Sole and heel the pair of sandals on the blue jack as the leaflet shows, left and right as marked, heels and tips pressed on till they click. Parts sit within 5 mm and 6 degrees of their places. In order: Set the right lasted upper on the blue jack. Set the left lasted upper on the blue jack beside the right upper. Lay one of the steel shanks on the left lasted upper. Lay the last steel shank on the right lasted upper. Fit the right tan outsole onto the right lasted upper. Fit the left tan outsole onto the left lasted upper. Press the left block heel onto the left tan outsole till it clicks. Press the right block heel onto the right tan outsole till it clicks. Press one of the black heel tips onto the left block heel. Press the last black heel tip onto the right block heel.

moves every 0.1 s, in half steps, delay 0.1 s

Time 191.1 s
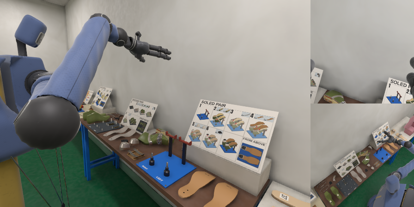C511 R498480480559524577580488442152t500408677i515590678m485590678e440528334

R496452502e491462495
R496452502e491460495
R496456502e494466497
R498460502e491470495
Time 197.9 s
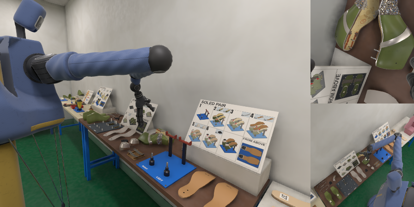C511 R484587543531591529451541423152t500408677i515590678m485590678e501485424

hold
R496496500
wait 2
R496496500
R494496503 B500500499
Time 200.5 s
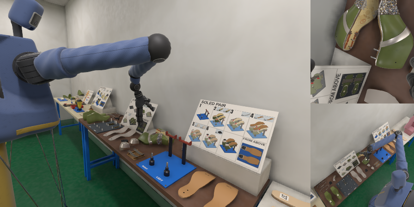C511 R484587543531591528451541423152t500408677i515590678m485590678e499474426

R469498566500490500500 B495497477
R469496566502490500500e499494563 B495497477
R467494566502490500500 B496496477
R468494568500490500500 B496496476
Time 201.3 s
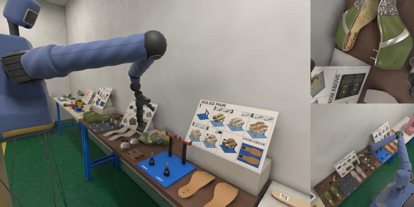C511 R484587542531591528451541423152t500408677i515590678m485590678e494471424

R468496572500490500500e497500563 B495497476
R468496572502490500500e497504559 B496497475
R468496570502490500500e497504559 B496496476
R468498568500490500500 B495496477
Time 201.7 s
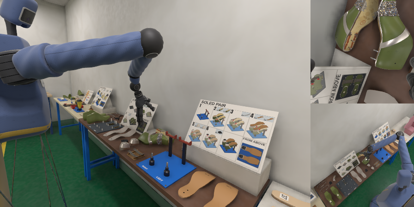C511 R484586542531591528451541423152t500408677i515590678m485590678e491469423

R469498564500492500500 B495497477
R469496564500492500500 B496497477
R471494566502490500500 B496497477
R471498566502490500500e494504553 B496497478
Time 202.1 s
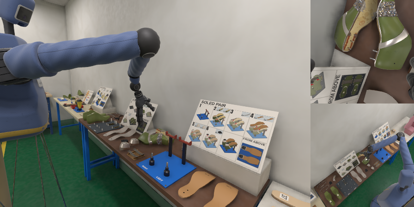C511 R484586542531591528450541423152t500408677i515590678m485590678e487470422

R473498561500492500500 B496497479
R473496560500492500500 B496497479
R472496558500492500500 B496497480
R474498555502492500500 B496497481
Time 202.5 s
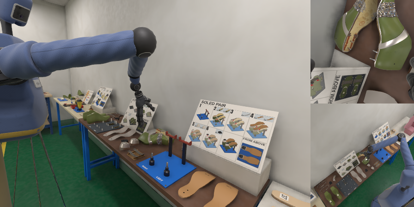C511 R485587541531591528450540423152t500408677i515590678m485590678e483470420

R476498553502492500500 B496497482
R478496551500494500500e495502543 B497497483
R477496549500494498500e493498545 B497497483
R479498545500494498500 B497498484
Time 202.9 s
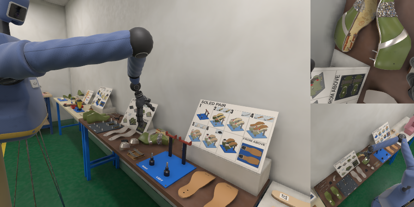C511 R485586541531591528450541424152t500408677i515590678m485590678e480470418

R480498540500494500500 B497498486
R482496538500494500500 B497498487
R484496534 B498498488
R485496530502496500500 B498499489
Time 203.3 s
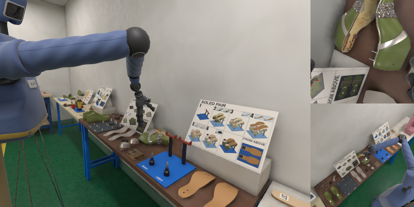C511 R485587541531591528450540423152t500408677i515590678m485590678e477470417

R487498530502496500500 B498499491
R487498526500496500500 B499499492
R488496521 B499499493
R492498517500498500500 B499499494
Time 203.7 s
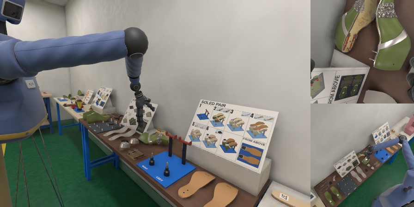C511 R485586541531591528450541424152t500408677i515590678m485590678e475471417

R491498513 B499499496
R493498509 B499500497
R495498507
hold
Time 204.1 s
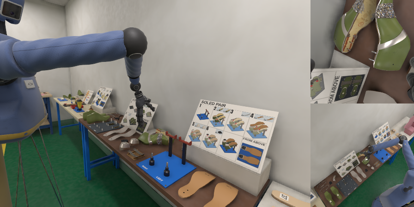C511 R485587540531591528450541424152t500408677i515590678m485590678e474471416

hold
hold
R501502490498500502500t500507500i500494500m500494500
R504508479495500507500t500512500i500488500m500488500
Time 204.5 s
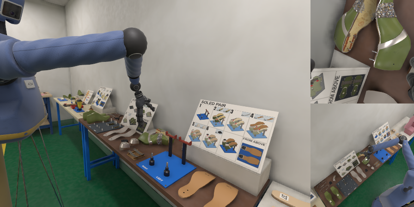C511 R485587541531591528450541424152t500409677i515590678m485590678e474471416

R509524471487500514500t500511500i500489500m500489500
R512538466482498520500t500509499i500490499m500490499
R510546469478498523500t500507499i500489499m500490499
R511546471478498523500t500506500i500491500m500491500
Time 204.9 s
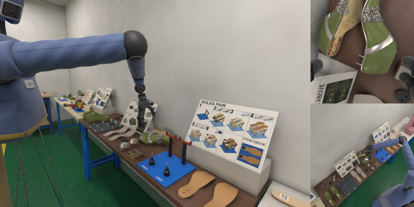C511 R487594533519596519446526420129t500423677i515574678m485574678e475474415

R509546473482500520500t500506500i500495500m500495500
R509544473486500516500t500500501i500496501m500496501
R504536481t500515502i500484501m500484501
R501528492t500503500i500499500m500499500
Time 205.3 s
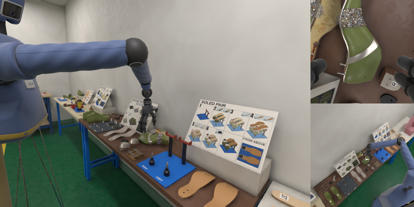C511 R490604527506600507444509417116t500428677i515566679m485567678e475480420

R498514498t500507500i500497500m500497500
Rt500496498i500508499m500507499
Rt500497499
hold
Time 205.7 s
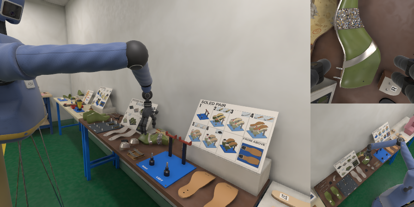C511 R489607526506600507445509417110t500433677i515565678m485565678e475482420

R498498500
Rm500501500
R498500500
R498500498
hold
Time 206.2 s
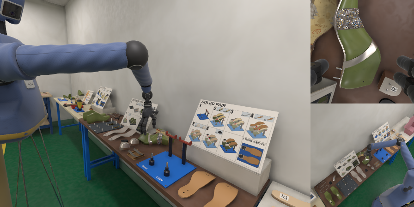C511 R490608526506600507445509417112t500432677i515567678m485567678e475483420

hold
hold
R500514502
R500536504e501524508
R500554504e501532510
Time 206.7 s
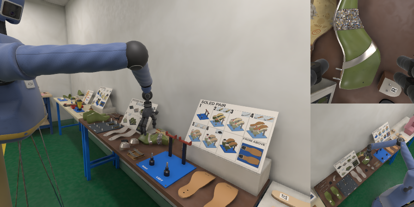C511 R490609526506600507445509417113t500432677i515567678m485567678e475484420

R503560506502500502500
R501558506
R500552504
R500542504500500498500
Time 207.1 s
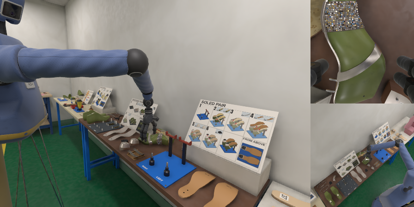C511 R491622527505600507444509417113t500432677i515567678m485567678e475491422

R500534504
R498526504
R498518502
R498508500
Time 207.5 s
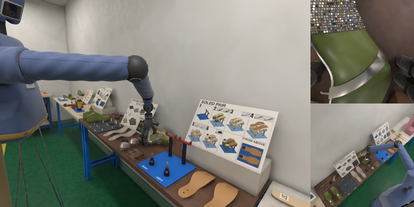C511 R491631528505600507444509417113t500432677i515567678m485567678e475497424

hold
hold
Rt500505500i500495500m500495500
hold
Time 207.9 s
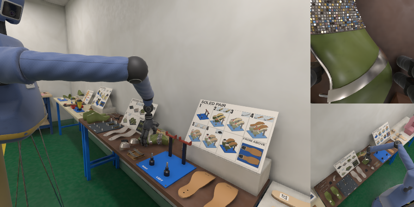C511 R491632528505600507444508417112t500432677i515567678m485566678e475498425

Ri500494500m500494500
Rt500502500i500494500m500494500
Ri500494501m500494501
Rt500502500i500494501m500493501
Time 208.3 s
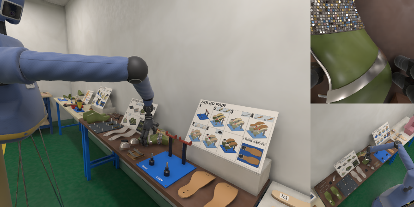C511 R491632527505600507444508417103t500437677i515562678m485562677e475498425

Rt500503500i500494501
Rt500503500i500495500m500495500
Rt500503500i500495500m500499500
Rt500498500i500495500
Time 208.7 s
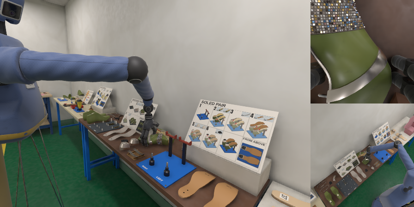C511 R491632527505600506444508417097t500439677i515557678m485559678e475498425

Rt500498500i500495500
Ri500495500m500499500
Ri500495500
Ri500495500
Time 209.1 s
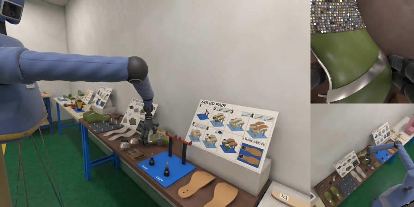C511 R491632527505600507444508417095t500438677i515551678m485559678e475498425

Rt500519499i500488499m500486500
Rt500538495i500475496m500472498
Rt500550489i500464492m500462495
Rm500462495
Rt500549487i500461490m500459493
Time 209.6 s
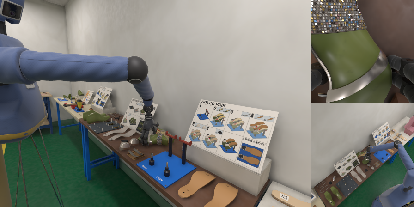C511 R491632527505600507445508417088t500443677i515549678m485557677e475498425

hold
hold
R496478502
R496456502
R498436500
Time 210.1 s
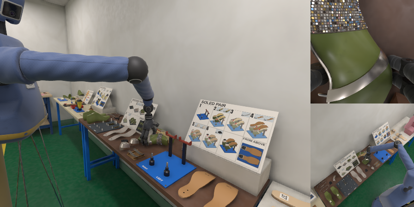C511 R491631527505600507444508417087t500444676i515549678m485557677e475497425

R495426494502498500500
R492434479504492504500e506466461
R490448463511484507500e510472428
R492458451517474510500
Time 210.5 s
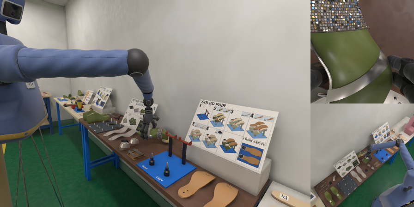C511 R490617525503599510448510415087t500444676i515549678m485557677e477488414

R498462444524466513500
R504466443528462513500
R506470445532460512500
R506472449534458512500
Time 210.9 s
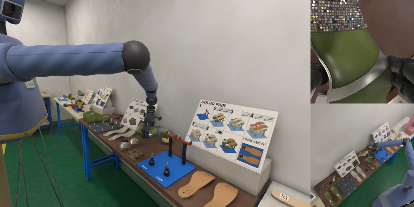C511 R490610513489596526470522407087t500444676i515549678m485557677e478488387

R506474451535460510500
R509476455537462508500
R511478454539464506500
R511480454541464505500
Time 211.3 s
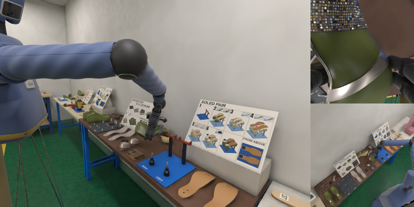C511 R491606504474587542492542409087t500444676i515549678m485557677e476491371

R513480454541466503500e485526435
R515482456542468501500e487528443
R513482456544470501500e486532449
R513484454546472499500
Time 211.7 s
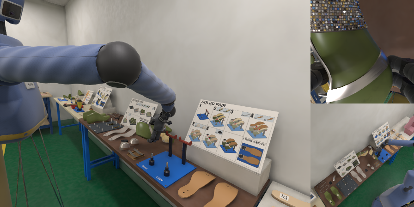C511 R494602494458570557512567427087t500444676i515549678m485557677e473497355

R515484454546474499500
R517486454546478499500
R519484454548480497500
R516484450550482494500
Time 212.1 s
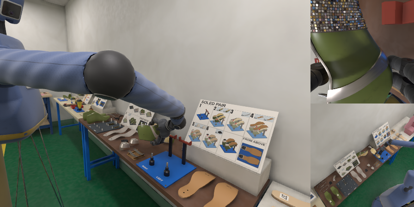C511 R497599484446549569525587458087t500444676i515549678m485557677e470504346

R518484446548484495500
R522488443544486495500
R522492443540490497500
R520500445526494499500
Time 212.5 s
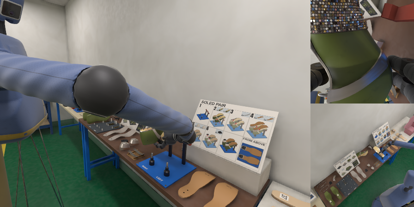C511 R502596473439525575532595494087t500444676i515549678m485557677e467513340

R519508452510498499500
R511516473
R501522492500500500500
R496514502
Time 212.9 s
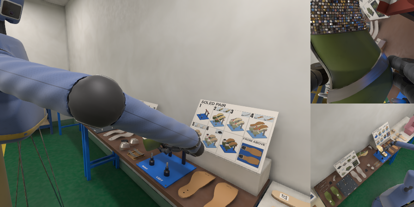C511 R506600462437517576533594507087t500444676i515549678m485558677e466518339

hold
R498494500
hold
hold
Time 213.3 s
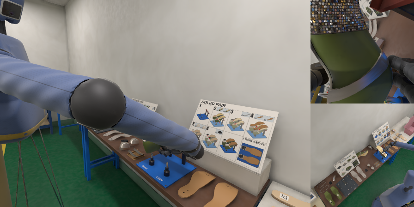C511 R506601462437517576533594507087t500444676i515549678m485558677e466519339

hold
R498494502
R496492502
R496492502
hold
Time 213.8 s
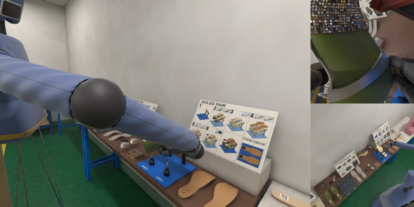C511 R506601462437517576533594506087t500444676i515549678m485558677e466519339

hold
R496498500
R496502500
R494504499
R494504499
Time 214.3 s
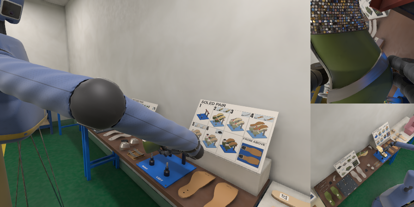C511 R506602462437517576533594506087t500444676i515549678m485558677e466519339

R496506498500502498500
R496506500
R496506500
R498506502
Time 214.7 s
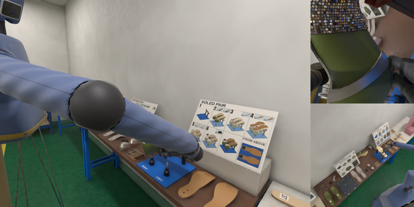C511 R505604462437517576533594506087t500444676i515549678m485558677e466520339

R498506502
R498506500
R498506500
R496506500
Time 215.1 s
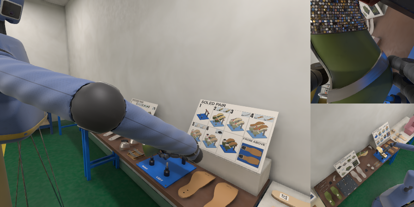C511 R505607462437517576533594506087t500444676i515549678m485558677e466521340

R496506500
R498506500
R498506502
R498506502
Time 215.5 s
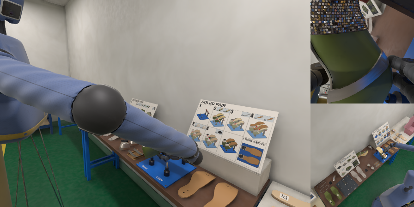C511 R505609462437517576533594506087t500444676i515549678m485558677e466523341

R498504500
R498504500
R496504500
hold
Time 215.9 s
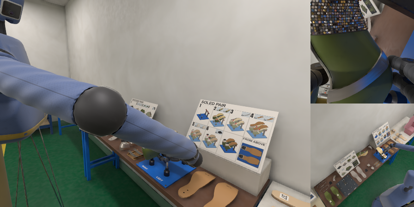C511 R505612462437517576533594506087t500444676i515549678m485558677e466524342

R498496502
hold
hold
R498498500t500535494i500472495m500470497
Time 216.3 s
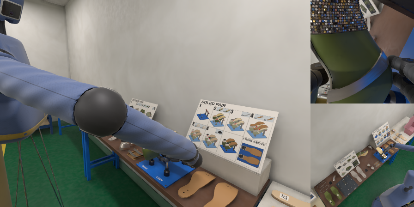C511 R505612462437517576533594506087t500444676i515549678m485557677e466524342

R498498498t500510499i500491499m500491500
Rt500499500i500501500m500501500
Rt500498500i500502500m500502500
Rt500498500i500503500m500503500
Rt500497500i500504500m500504500
R498496500t500491500i500515500m500509500
Rt500493500i500512500m500506500
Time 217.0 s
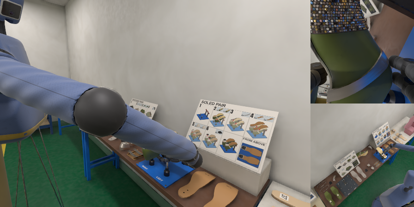C511 R505612462437517576533594506097t500439676i515554678m485562678e466524342

Rt500496500m500501500
hold
hold
hold
R510494485
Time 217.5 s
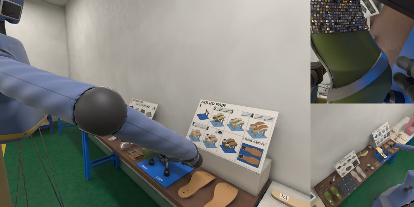C511 R505612462437517576534594506109t500434676i515565678m485565678e466524342

R526488467
R539484451
R542482445
R533470454496500502500
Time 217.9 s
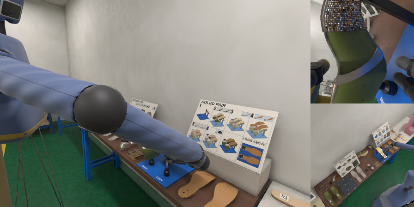C511 R512610453438517576534594506109t500434676i515565678m485565678e466523342

R521454471491500505500
R507436489477504509500
R498426502461508514500
R493424513450512518500
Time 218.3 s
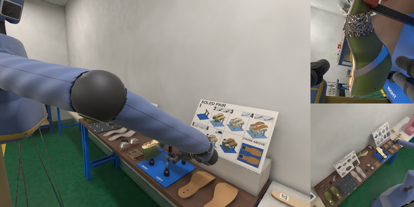C511 R517600448438523575528596493109t500434676i515565678m485565678e467514339

R491426525442518521500
R490430535438522521500
R489436546434526522500
R490446555430532522500
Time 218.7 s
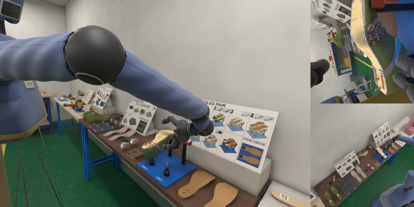C511 R515586454444545569507586449109t500434676i515565678m485565678e467492337

R491456561432538520500
R489466566434542518500
R490476568435548515500
R492484569439552513500
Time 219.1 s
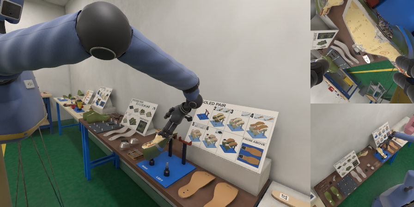C511 R514578467454570555475549416109t500434676i515565678m485565678e469478346

R494492569441554509500
R494496569442556507500
R494500571446560502500e515470597
R494504573449564498500
